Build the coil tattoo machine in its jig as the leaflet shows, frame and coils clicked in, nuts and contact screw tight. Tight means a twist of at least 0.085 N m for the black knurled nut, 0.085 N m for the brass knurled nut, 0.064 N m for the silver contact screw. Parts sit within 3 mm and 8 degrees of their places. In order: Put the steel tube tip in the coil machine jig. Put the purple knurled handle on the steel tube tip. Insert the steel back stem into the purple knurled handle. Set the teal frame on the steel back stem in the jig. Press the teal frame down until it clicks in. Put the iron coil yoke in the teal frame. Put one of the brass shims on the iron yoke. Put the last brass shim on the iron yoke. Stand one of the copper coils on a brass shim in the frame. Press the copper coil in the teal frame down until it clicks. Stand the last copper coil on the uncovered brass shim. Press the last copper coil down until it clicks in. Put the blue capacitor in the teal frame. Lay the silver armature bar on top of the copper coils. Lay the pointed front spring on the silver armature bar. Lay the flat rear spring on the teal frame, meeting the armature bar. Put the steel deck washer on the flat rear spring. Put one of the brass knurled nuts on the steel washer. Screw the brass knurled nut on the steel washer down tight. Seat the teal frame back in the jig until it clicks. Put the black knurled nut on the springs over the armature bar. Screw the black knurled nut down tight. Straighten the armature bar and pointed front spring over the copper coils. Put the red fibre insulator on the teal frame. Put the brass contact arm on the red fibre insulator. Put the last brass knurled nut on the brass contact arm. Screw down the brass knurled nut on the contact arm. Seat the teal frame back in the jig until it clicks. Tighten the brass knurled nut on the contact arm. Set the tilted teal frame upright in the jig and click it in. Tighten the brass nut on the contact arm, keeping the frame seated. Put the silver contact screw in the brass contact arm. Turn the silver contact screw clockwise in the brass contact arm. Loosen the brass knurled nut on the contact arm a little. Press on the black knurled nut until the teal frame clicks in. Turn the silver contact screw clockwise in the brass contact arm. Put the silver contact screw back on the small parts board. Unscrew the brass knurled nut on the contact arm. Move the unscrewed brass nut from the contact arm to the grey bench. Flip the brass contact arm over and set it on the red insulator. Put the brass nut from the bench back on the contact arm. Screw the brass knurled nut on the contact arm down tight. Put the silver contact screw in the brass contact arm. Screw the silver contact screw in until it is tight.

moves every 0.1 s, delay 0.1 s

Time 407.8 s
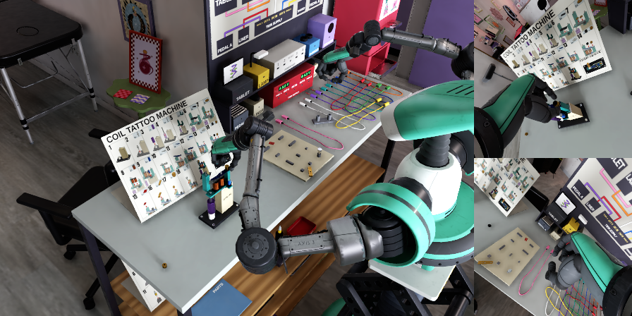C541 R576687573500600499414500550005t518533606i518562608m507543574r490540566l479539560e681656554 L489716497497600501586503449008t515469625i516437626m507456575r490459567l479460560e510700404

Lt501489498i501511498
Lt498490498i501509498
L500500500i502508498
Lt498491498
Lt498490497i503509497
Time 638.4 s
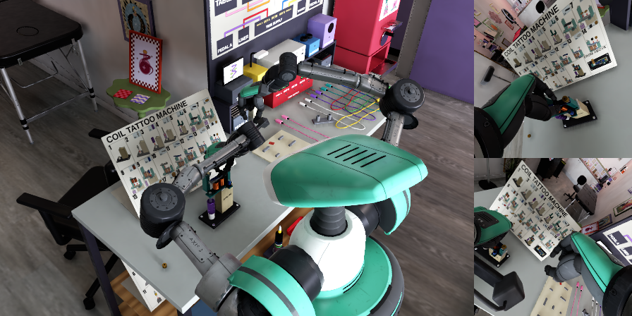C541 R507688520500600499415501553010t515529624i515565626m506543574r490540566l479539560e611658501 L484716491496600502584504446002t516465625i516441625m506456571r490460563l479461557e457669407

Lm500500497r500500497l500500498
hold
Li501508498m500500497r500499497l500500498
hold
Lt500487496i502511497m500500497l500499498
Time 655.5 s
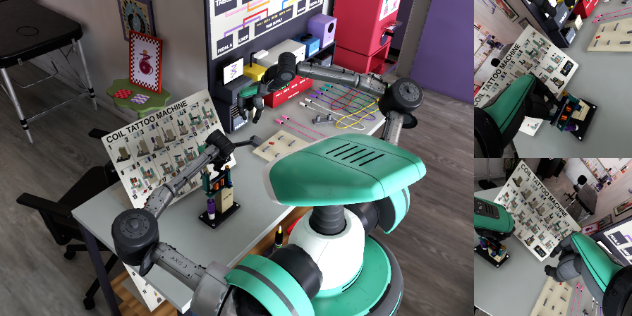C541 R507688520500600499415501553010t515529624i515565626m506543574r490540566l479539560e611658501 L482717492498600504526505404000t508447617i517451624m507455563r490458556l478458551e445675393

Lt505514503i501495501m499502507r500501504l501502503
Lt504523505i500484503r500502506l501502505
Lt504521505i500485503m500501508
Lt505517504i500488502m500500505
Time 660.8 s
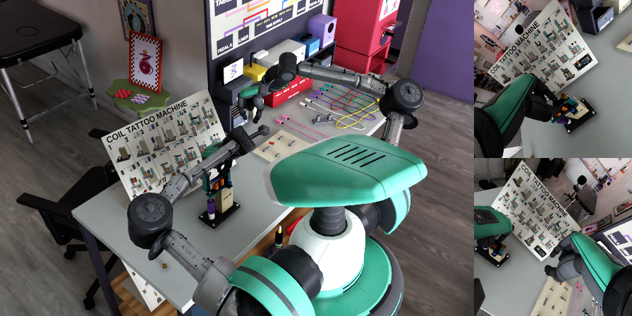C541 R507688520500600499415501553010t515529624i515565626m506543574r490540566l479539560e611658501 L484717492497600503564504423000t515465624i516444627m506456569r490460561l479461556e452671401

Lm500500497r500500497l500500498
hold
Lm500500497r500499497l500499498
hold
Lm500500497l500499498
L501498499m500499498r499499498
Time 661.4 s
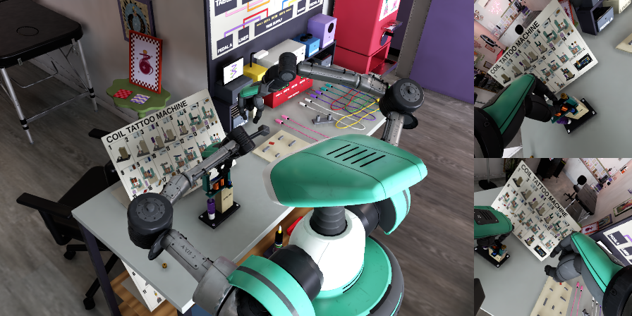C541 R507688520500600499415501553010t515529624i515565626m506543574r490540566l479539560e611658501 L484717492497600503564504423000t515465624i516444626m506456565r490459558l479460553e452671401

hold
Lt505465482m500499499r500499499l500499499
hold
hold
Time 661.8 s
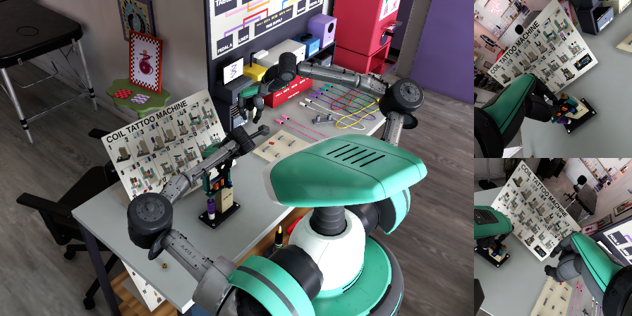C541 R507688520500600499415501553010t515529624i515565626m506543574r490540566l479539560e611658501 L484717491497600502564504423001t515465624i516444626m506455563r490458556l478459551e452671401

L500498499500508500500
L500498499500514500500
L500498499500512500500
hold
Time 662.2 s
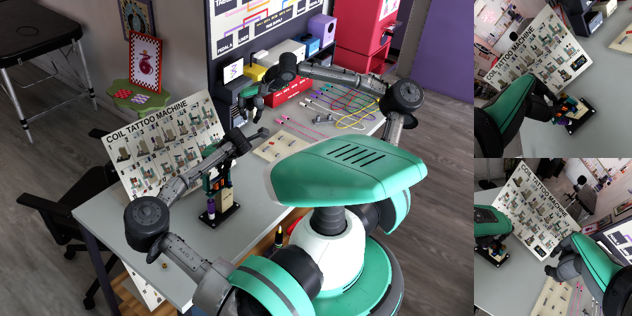C541 R507688520500600499415501553010t515529624i515565626m506543574r490540566l479539560e611658501 L484717491498600503555504416001t516465624i516444627m506455563r490458556l478458551e450672399

hold
hold
hold
hold
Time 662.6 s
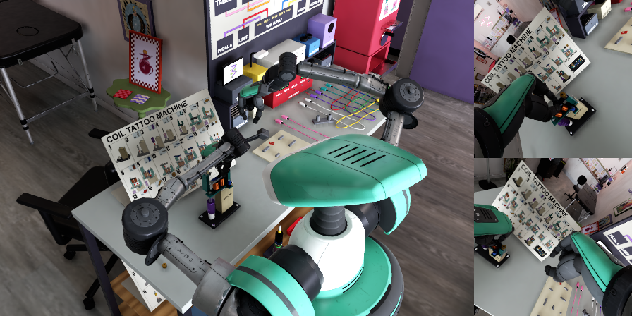C541 R507688520500600499415501553010t515529624i515565626m506543574r490540566l479539560e611658501 L484717491498600503553504415001t517465624i516444626m506455563r490458556l478458551e449672399

hold
hold
L501498500500507500500
L500497500500513500500
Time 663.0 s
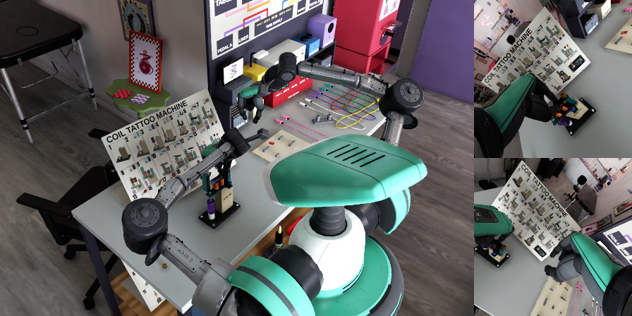C541 R507688520500600499415501553010t515529624i515565626m506543574r490540566l479539560e611658501 L484717491498600503553504415001t516465624i516444626m506455563r490458556l478458551e449672399

L500497499500511500500
hold
L501498500
Lt501466483r499499500
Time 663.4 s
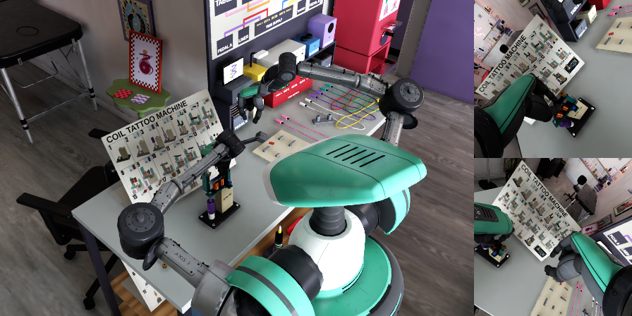C541 R507688520500600499415501553010t515529624i515565626m506543574r490540566l479539560e611658501 L484717491498600503542503409001t518465624i516444626m506455563r490458556l478458551e448673397

hold
L501498499500504500500
L501498499500511500500
L500498500500512500500
L500497499500507500500t500465482
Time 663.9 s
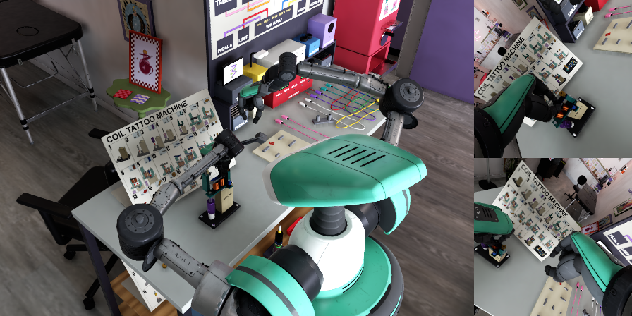C541 R507688520500600499415501553010t515529624i515565626m506543574r490540566l479539560e611658501 L484717491498600503534503406001t518466624i516444626m506455563r489457556l478458551e446675395

hold
hold
hold
L500498499500507500500
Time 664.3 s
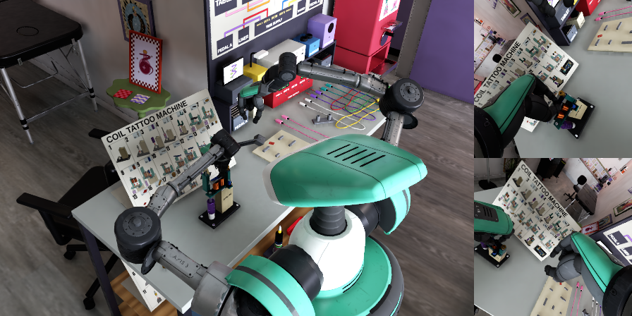C541 R507688520500600499415501553010t515529624i515565626m506543574r490540566l479539560e611658501 L484717492498600503531503405001t518466624i516444626m506455563r489457556l478458551e446675395

L500498500500513500500
L500498499500511500500e497501495
hold
hold
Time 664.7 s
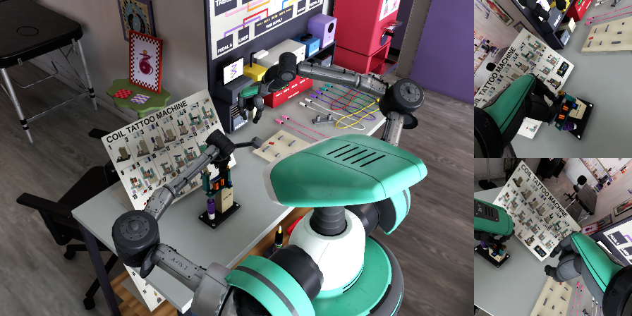C541 R507688520500600499415501553010t515529624i515565626m506543574r490540566l479539560e611658501 L484717492498600503519503402001t518465624i516444626m506455563r489457556l478458551e445676393

Lt499466482
hold
L500498499500501500500
L500497499500506500500
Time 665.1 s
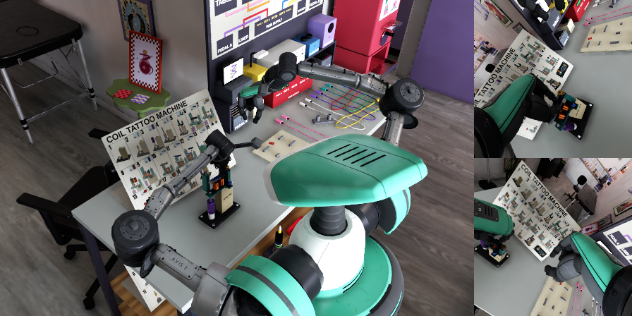C541 R507688520500600499415501553010t515529624i515565626m506543574r490540566l479539560e611658501 L484717492498600503519503402001t516465624i516444626m506455563r489457556l478458551e445676393

L500497499500512500500
L500497499500511499500
hold
hold
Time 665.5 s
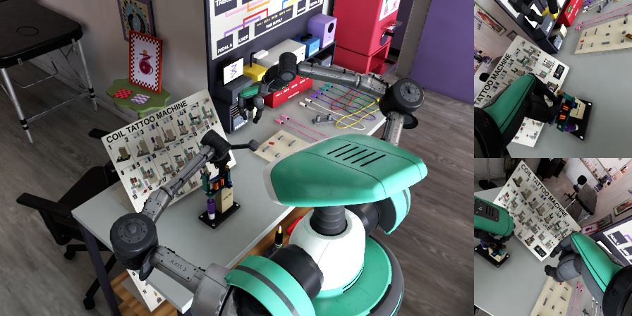C541 R507688520500600499415501553010t515529624i515565626m506543574r490540566l479539560e611658501 L484717492499600503507503400001t516465624i516444626m506455563r489457556l478458551e444677392

hold
L500498499500508500500
L500498499500513500500
L500497499500511500500
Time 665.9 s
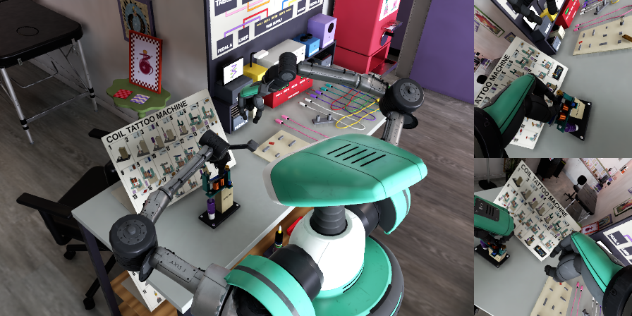C541 R507688520500600499415501553010t515529624i515565626m506543574r490540566l479539560e611658501 L484717492499600503503503400001t516466624i516444626m506455563r489457556l478458551e444678391

hold
hold
hold
L502498499500508500500
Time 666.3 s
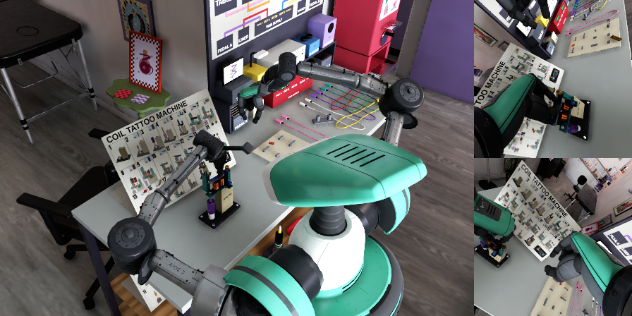C541 R507688520500600499415501553010t515529624i515565626m506543574r490540566l479539560e611658501 L484717492500600503494503400000t513465623i516444626m506455563r489457556l478458551e443679391

L504500497499514500500t509483492i507531481
L506501495499511500500t510487494i506526484
Lt509487494i505523485
Lt509486493
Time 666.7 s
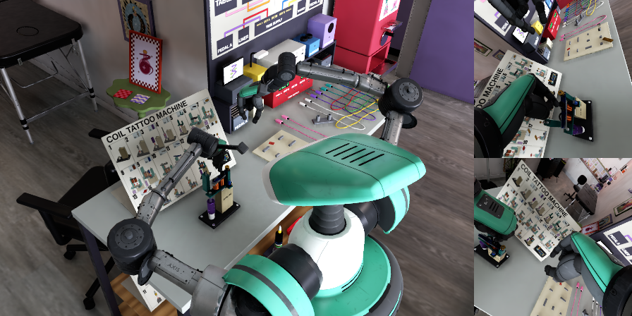C541 R507688521500600499415501553010t515529624i515565626m506543574r490540566l479539560e611658501 L483716493500600504482504402000t509447616i518458622m506455563r489457556l478458551e443680391

L505503496499501499500i505524484
hold
Lt509487493i505523485
L501499498500500500500t508494498i504516490m500499497r500499498l500499498
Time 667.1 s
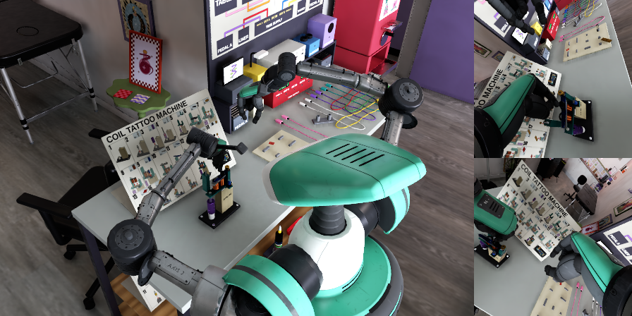C541 R507688520500600499415501553010t515529624i515565626m506543574r490540566l479539560e611658501 L483716493500600504481504402000t509447617i518458622m506455563r489457556l478458551e443680391

Lt506502503i502508495
L502499498t505509505i501500499r500499498
Lt505514506i500493503r500499499
Li501494503m500501503r500501502l501501502
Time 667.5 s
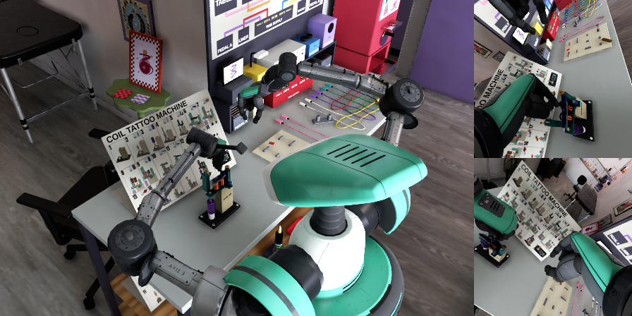C541 R507688520500600499415501553010t515529624i515565626m506543574r490540566l479539560e611658501 L483715493500600505482504402000t508450619i519457621m507454560r490456554l478457549e443680391

L501500500500500500500m500502505r500502504l501502503
L501500500t504509503i501495502m500502506r500502504l501502504
Lm500501504r500501503l501501503
Lm500500503r500500502
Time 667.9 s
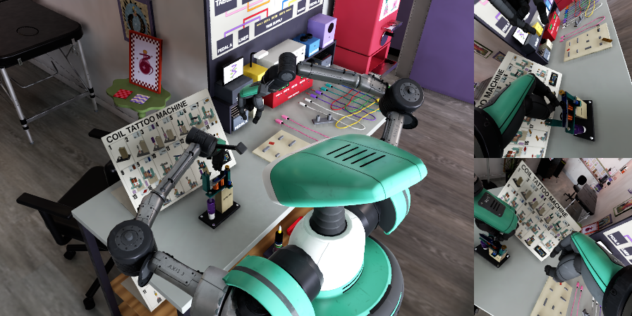C541 R507688520500600499415501553010t515529624i515565626m506543574r490540566l479539560e611658501 L483715493499600505482505402000t509455621i519456622m507456565r490458558l478459552e443680391

Lt504508502i501495502r500500502l500500501
L500499500t503507502m500500501l500500501
Lt503507502i501495502
L500500500
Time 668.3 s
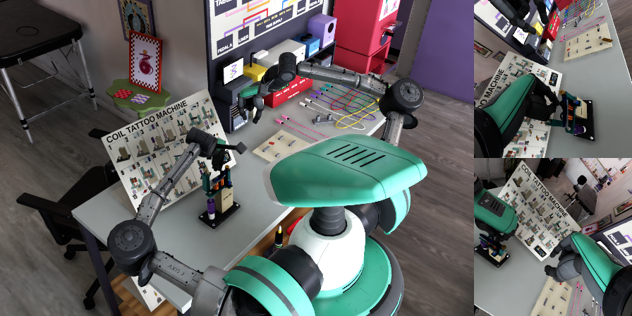C541 R507688520500600499415501553010t515529624i515565626m506543574r490540566l479539560e611658501 L483715493500600505481505402000t509459622i520454623m506456567r490458560l478460554e443680391

Lt502501500i500499500
Li499500500
Li498501500
Lt502499500
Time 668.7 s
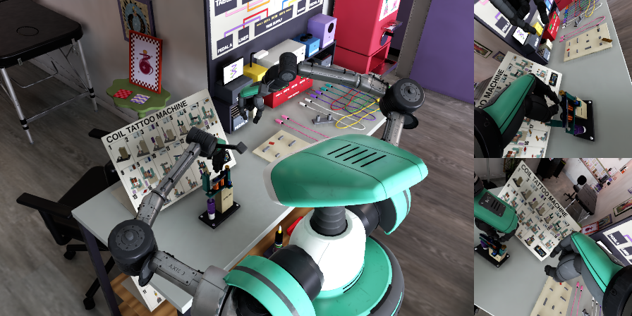C541 R507688520500600499415501553010t515529624i515565626m506543574r490540566l479539560e611658501 L483715493500600505482504402000t512463623i520451624m506456568r490458560l478460554e443680391

Lt502501501i499499501m500500502r500501501l501500501
Lt502504501i499492501m500500504r500501503l500500502
Lt501507501i498487500m500500506r500501505l500500503
Li497486500l500500502
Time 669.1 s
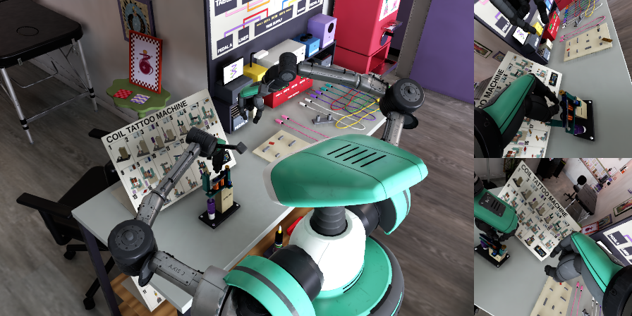C541 R507688520500600499415501553010t515529624i515565626m506543574r490540566l479539560e611658501 L483715493500600505482504402000t514465624i518447626m506456571r490459562l478460556e443680391

Li498491499l500500502
Lr500500501
Li499499500
Ll501501501
hold
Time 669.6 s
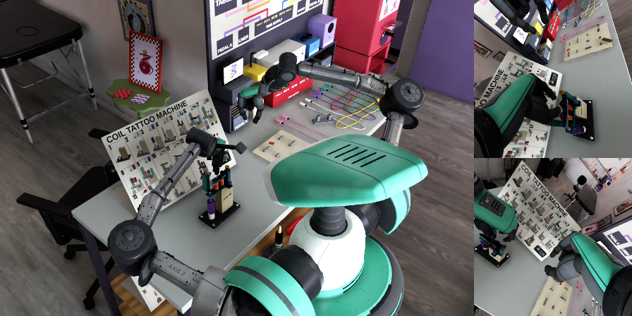C541 R507688520500600499415501553010t515529624i515565626m506543574r490540566l479539560e611658501 L483715493500600505482504402009t514470624i515436626m507456574r490460566l478460559e443680391

hold
hold
hold
L500500500
L500501500
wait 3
L502492498500499500500t501504501i500496500
L504485497500498500500t501505501i500495500
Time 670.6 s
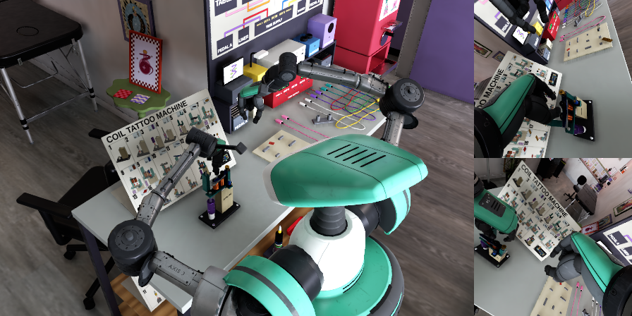C541 R507688520500600499415501553010t515529624i515565626m506543574r490540566l479539560e611658501 L482715493500600505482504402009t514470624i515436626m507456574r490460566l479461559e443681391

L504486497499494500500
L502495498499490500500
L501500499499488500500
L500501499499488500500
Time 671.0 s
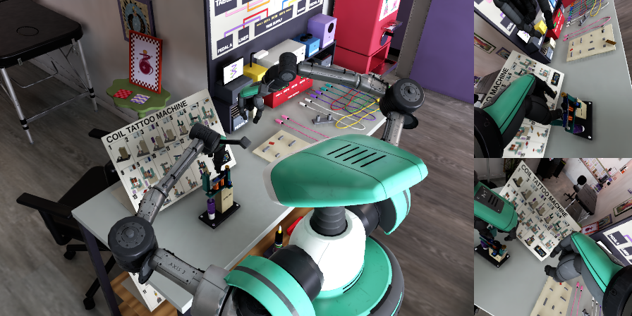C541 R507688520500600499415501553010t515529624i515565626m506543574r490540566l479539560e611658501 L484711492499600504489504401016t515475625i515431626m507456574r490460566l479461559e444678391

L501500499499488499500
L501501498499487499500
L501502498499487500500
L500502498499487500500
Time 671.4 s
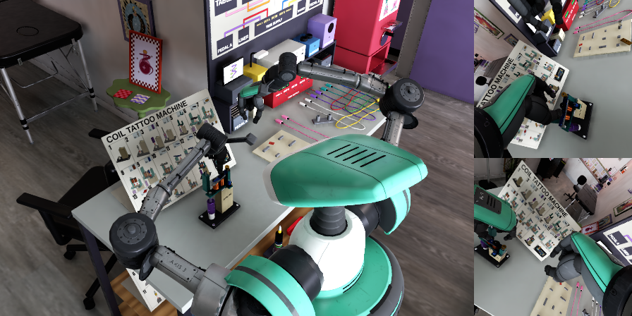C541 R507688520500600499415501553010t515529624i515565626m506543574r490540566l479539560e611658501 L484712491500600502509502400017t515475625i515431626m507456574r490460566l479461559e445676392

L501502498499488500500
L501502498499488500500e504492504
L501502498499488500500
L500502498499487500500
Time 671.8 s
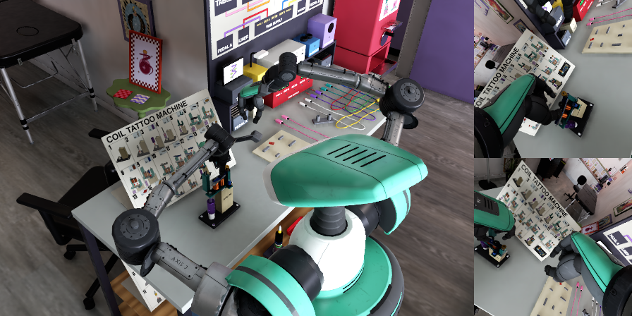C541 R507688520500600499415501553010t515529624i515565626m506543574r490540566l479539560e611658501 L484713491500600501524501403017t515475625i515431626m507456574r490460566l479461559e446674394

L501503498499487500500
L501502499499488500500
L501502499499488500500
L500503499499489500500
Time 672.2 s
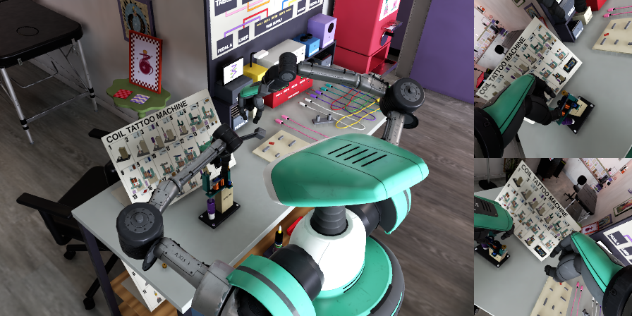C541 R507688520500600499415501553010t515529624i515565626m506543574r490540566l479539560e611658501 L484714490500600500543500410017t515475625i515431626m507456574r490460566l479461559e448672397

L501508498500493500500
L500513498500497500500
L500515499
L499512500
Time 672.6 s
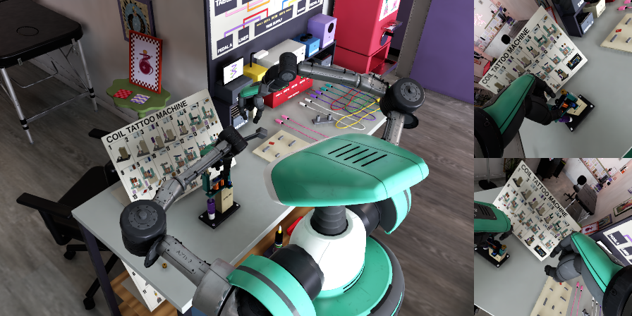C541 R507688520500600499415501553010t515529624i515565626m506543574r490540566l479539560e611658501 L484718489500600499550499414017t515475625i515431626m507456574r490460566l479461559e448673398

L500507500
L500503500
hold
hold
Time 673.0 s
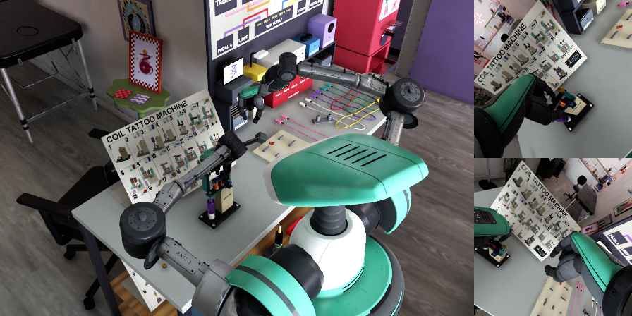C541 R507688520500600499415501553010t515529624i515565626m506543574r490540566l479539560e611658501 L484720490500600499550499414017t515475625i515431626m507456574r490460566l479461559e448674398

hold
L498499501
L496499502500499500500
L496499502
L497499501
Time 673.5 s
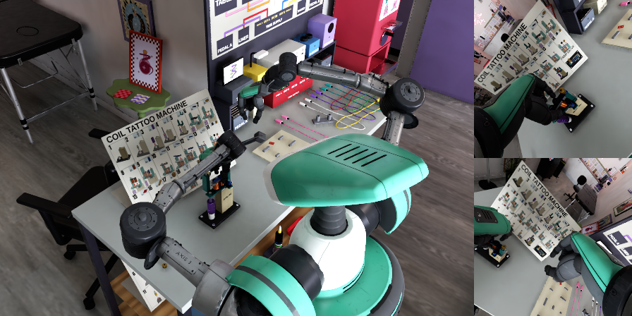C541 R507688520500600499415501553010t515529624i515565626m506543574r490540566l479539560e611658501 L483720490500600499551499414017t515475625i515431626m507456574r490460566l479461559e448674398

L498499501e500496499
L498499502t500500499
L497500502t499500499
L497499502
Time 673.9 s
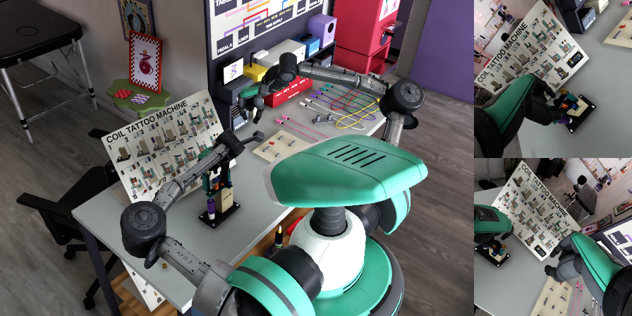C541 R507688520500600499415501553010t515529624i515565626m506543574r490540566l479539560e611658501 L482720491500600499551499414019t516478625i515431626m507456574r490460566l479461559e449673398

Lt499498499
L498499502t499496499
hold
L498499501t498495500
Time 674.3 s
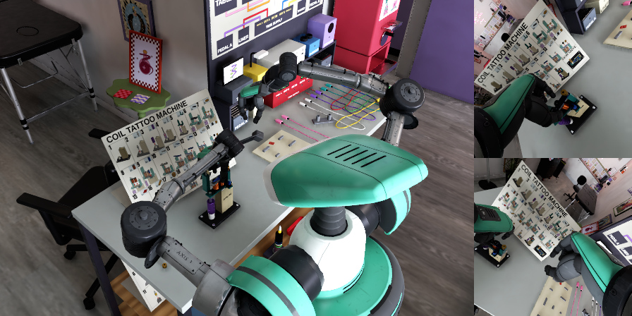C541 R507687520500600499415501553010t515529624i515565626m506543574r490540566l479539560e611658501 L482720491500600499551499414021t516480625i515431626m507456574r490460566l479461559e449674398

Lt498493499
hold
Lt498492499
Lt498491499
L497499501
L497499502t498491498
L496499503t497490498
hold
Lt497488498
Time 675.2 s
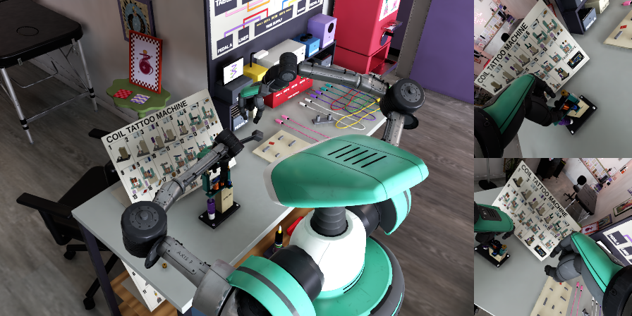C541 R507687520500600499415500553010t515529624i515565626m506543574r490540566l479539560e611658501 L482720492500600499551499414021t516479625i515431626m507456574r490460566l479461559e449674398

L499500500
Lt497487497
Lt497487497
hold
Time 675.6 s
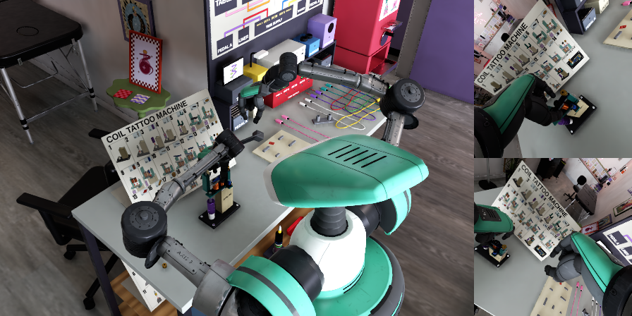C541 R507687520500600499415500553010t515529624i515565626m506543574r490540566l479539560e611658501 L482720491500600499551499414019t515477625i515431626m507456574r490460566l479461559e449674398

Lt498488497
hold
L497499500t498488497
L499498499
L501498498t498488497
L502499497
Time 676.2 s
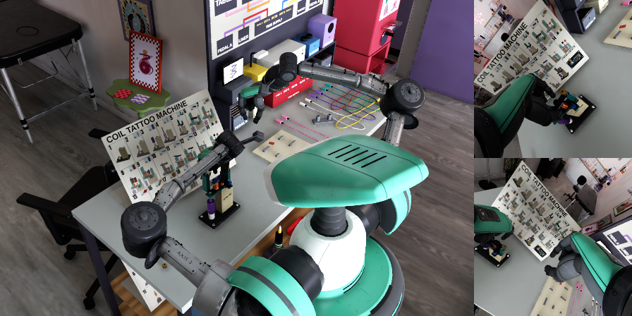C541 R507687520500600499415500553010t515529624i515565626m506543574r490540566l479539560e611658501 L483720491500600499551499414017t515475624i515431626m507456574r490460566l479461559e448674398

L502499497
Lt498493499
Lt499495499
Lt499497500
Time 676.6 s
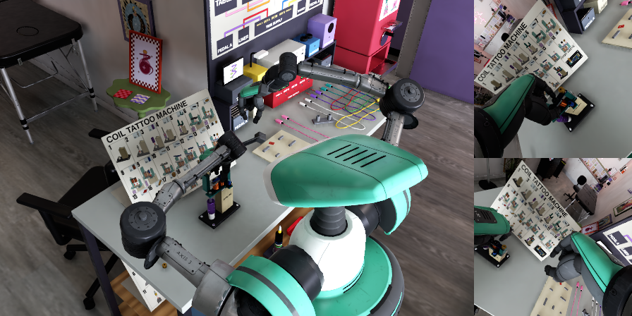C541 R507687520500600499415501553010t515529624i515565626m506543574r490540566l479539560e611658501 L484720490500600499551499414012t514470623i515431626m507456574r490460566l479461559e448674397

Lt499498500
L499499500t499499500
L501498498t500500499
L503496496
L504491497t500501500
L503486498t501504501
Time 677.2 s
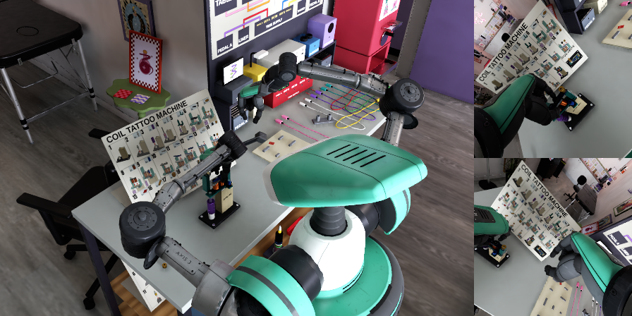C541 R507688520500600499415501553010t515529624i515565626m506543574r490540566l479539560e611658501 L484719489500600499551499414012t514471623i515431626m507456574r490460566l479461559e448673397

L501481500t501504501
L500480500t501503501
L500485500
Lt500501500
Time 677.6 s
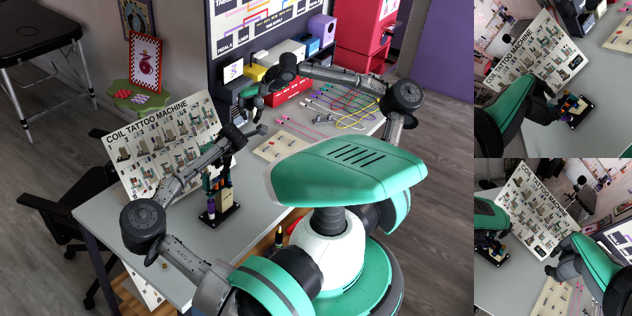C541 R507688520500600499415501553010t515529624i515565626m506543574r490540566l479539560e611658501 L485712489500600499551499414016t515475624i515431626m507456574r490460566l479461559e449671397

hold
hold
R493504492499501501500t500495500i500504500 L494492494
R486509483498502502500t500490500i500510500 L487485486
R478514474497504502500t500485500i500515500 L476480475500499500500e486493472
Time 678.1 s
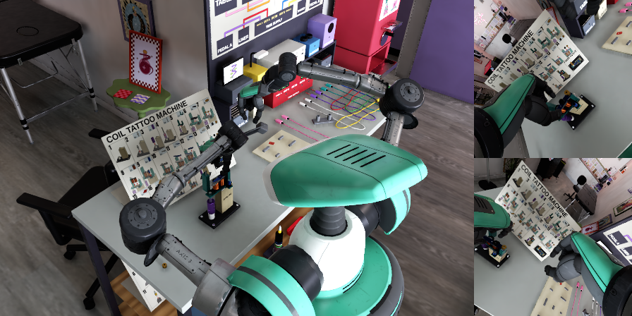C541 R506689518499600498416500554013t515526624i515567626m506543574r490540566l479539560e609657501 L483709488500600499551499414017t515475624i515431626m507456574r490460566l479461559e447669394

R472516469496504503500t500485500i500516500 L469481467500498500500e483492462
R468518465495505503500 L463480462500498500500
R468520463495505504500 L462482460500498500500
R468520463495505504500 L461483460500498500500
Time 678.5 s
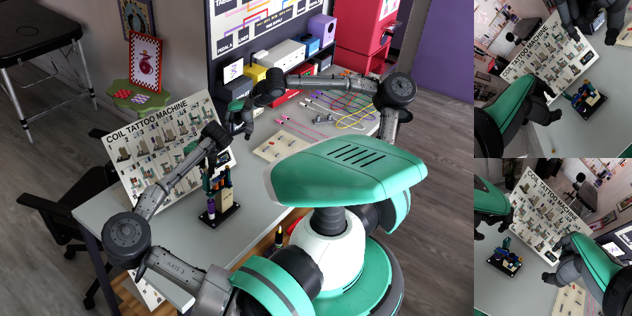C541 R494695505495600492419501559038t515511624i515584626m506543574r490540566l479539560e600651501 L471702474500600500553500415017t515475624i515431626m507456574r490460566l479461559e441668378

R468521463495505504500 L461485459499497500500
R468519465495505504500e466487498 L461487459499497500500e493503453
R471519467495505504500 L461488459499498500500e496503453
R479519476496504504500 L460489459499498500500e499504453
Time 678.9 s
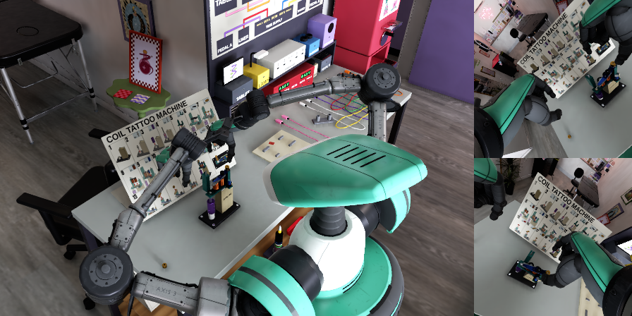C541 R483703493490599487423501563039t515510624i515584626m506543574r490540566l479539560e590646500 L457697460500600500556500417017t515475624i515431626m507456574r490460566l479461559e437669364

R488518485 L460489459499498500500
R495512494 L461489459499497500500
L461488459
L461489459500498500500
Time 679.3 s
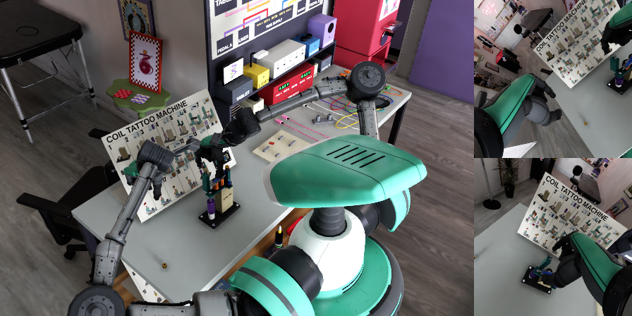C541 R476710485487598484425501566039t515510624i515584626m506543574r490540566l479539560e582644499 L439692441500600499559499419017t515475624i515431626m507456574r490460566l479461559e438673341

L461490460500498500500
L465491463499497500500
L470492469
L483495482
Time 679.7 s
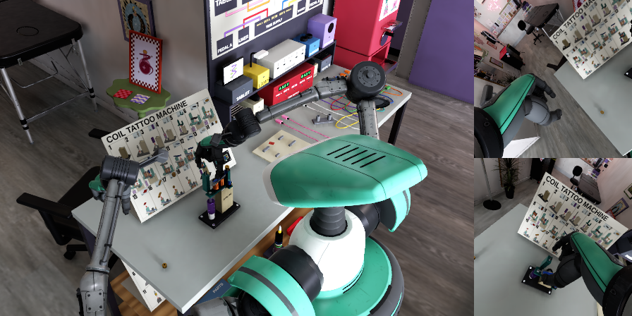C541 R476710485487598484425501566039t515510624i515584626m506543574r490540566l479539560e582644499 L425688427500600499561499421017t515475624i515431626m507456574r490460566l479461559e441676331

L493497494
L500499500
hold
hold
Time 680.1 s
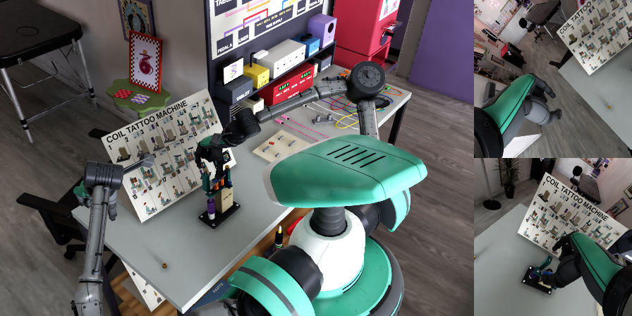C541 R476710485487598484425501566039t515510624i515584626m506543574r490540566l479539560e582644499 L421687423500600499561499421017t515475624i515431626m507456574r490460566l479461559e442676329

hold
R501509501
R502518502499501500500
R502521502e497508506
